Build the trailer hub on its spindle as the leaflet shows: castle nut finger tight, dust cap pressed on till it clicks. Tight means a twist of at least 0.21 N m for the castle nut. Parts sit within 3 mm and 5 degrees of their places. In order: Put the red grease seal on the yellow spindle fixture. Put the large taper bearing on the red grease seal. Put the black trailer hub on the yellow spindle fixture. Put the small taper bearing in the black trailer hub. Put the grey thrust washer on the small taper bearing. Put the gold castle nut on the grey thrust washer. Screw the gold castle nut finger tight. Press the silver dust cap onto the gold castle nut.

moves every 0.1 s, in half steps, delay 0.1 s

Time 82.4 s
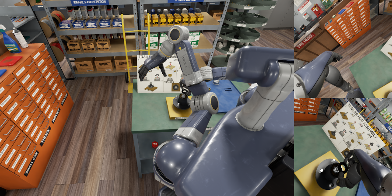C544 R560664434500600501462499592021t517522607i517571607m506545564r490541558l479541552e649606412 L507611407508599507600492497096t515512623i521394624m504394625r487393622l472396602e559614358

hold
hold
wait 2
R499504498499500504500
R502512499497500511500
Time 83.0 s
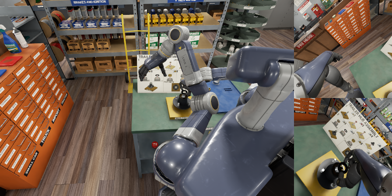C544 R559665434500600500462500592021t517522607i517571607m506545564r490541558l479541552e649607413 L507611407508599507600492497096t515512623i521394624m504394625r487393622l472396602e559614358

R502518499498500513500
R501522498498500513500
R499524496
R499520496t500502499i500496499r500501499
